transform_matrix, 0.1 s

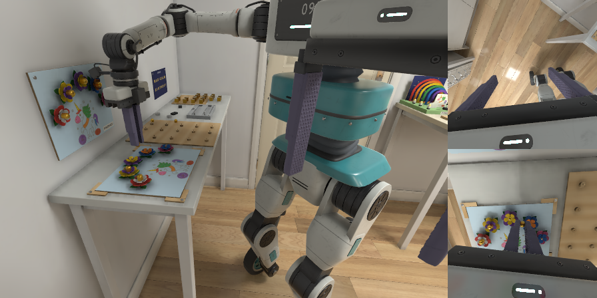R 480 -296 73, -1 0 -100, -76 -65 1, 13. L 386 275 217, 0 0 -100, 0 -100 0, 128. Base. Camera 586 353 352, -49 -75 -45, -84 54 2
right matrix: 0.650 -0.760 -0.009 0.480 -0.760 -0.650 -0.004 -0.296 -0.003 0.009 -1.000 0.073; gripper: 0.013
left matrix: 1.000 0.001 0.001 0.386 0.001 -1.000 0.001 0.275 0.001 -0.001 -1.000 0.217; gripper: 0.128
base: 0.000 0.000 0.000

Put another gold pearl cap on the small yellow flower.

right matrix: 0.639 -0.770 0.000 0.502 -0.770 -0.639 0.001 -0.275 -0.001 -0.001 -1.000 0.062; gripper: 0.007
left matrix: 1.000 0.001 0.001 0.385 0.001 -1.000 0.000 0.275 0.001 0.000 -1.000 0.217
